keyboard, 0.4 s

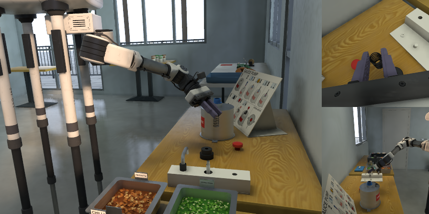R 197 294 1023, 58 62 -52, -67 0 -75, 23. Base. Camera 467, -1 25 97, 100 5 0

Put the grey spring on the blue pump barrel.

> d19 r39 w88 q16 x3
